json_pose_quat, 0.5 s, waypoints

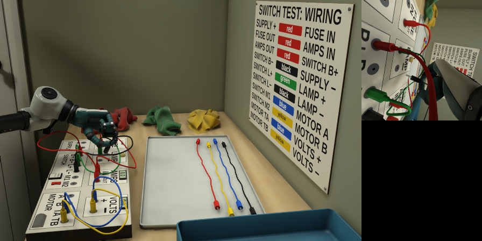R 436 -563 95, 11 -80 -59, 99 13 0, 0, tips 17 37 106, 19 52 108, 7 45 63, -10 43 56, -22 42 51. Base. Camera -113 -1430 503, 65 69 -31, 73 -69 0
{"arm": {"position": [0.436, -0.563, 0.095], "rotation": [0.341, 0.586, 0.671, -0.300], "gripper": 0.000, "thumb": [0.017, 0.037, 0.106], "index": [0.019, 0.052, 0.108], "middle": [0.007, 0.045, 0.063], "ring": [-0.010, 0.043, 0.056], "little": [-0.022, 0.042, 0.051]}, "base": [0.000, 0.000, 0.000]}

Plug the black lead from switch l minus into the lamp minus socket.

{"arm": {"position": [0.435, -0.549, 0.078], "rotation": [0.313, 0.599, 0.684, -0.273], "thumb": [0.019, 0.047, 0.100], "index": [0.022, 0.041, 0.101], "ring": [-0.010, 0.042, 0.056], "little": [-0.021, 0.041, 0.051]}}
